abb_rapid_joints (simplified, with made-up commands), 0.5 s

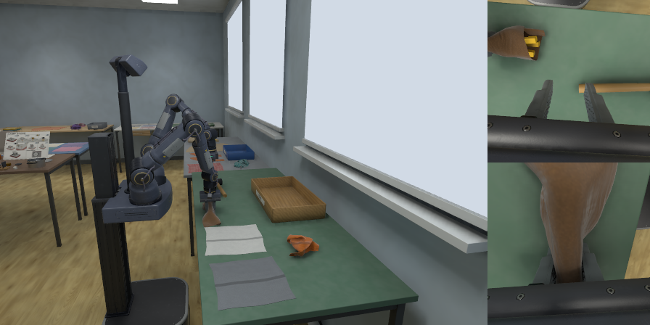R joints -9 49 0 116 -36 19 -46, 391 -86 16, 0 16 -99, -100 -1 0, 27. L joints -13 27 9 108 -28 56 40, 411 106 192, 0 0 -100, 0 100 0, 41. Torso joints 594. Base. Camera 313 -1622 688, 17 95 -25, 99 -17 0
T_ROB_R: MoveAbsJ [-9.4,49.3,0.4,116.5,-36.1,19.4,-46.5], v10, fine, tool0;
T_ROB_R: g_MoveTo 27.0;
T_ROB_L: MoveAbsJ [-13.1,27.2,9.2,108.1,-27.5,56.2,39.5], v10, fine, tool0;
T_ROB_L: g_MoveTo 41.3;
Set_torso [594.0];
Set_base [0.0,0.0,0.0];

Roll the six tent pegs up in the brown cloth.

T_ROB_R: MoveAbsJ [-9.6,49.3,0.3,116.6,-36.2,19.2,-46.3], v10, fine, tool0;
T_ROB_R: g_MoveTo 20.6;
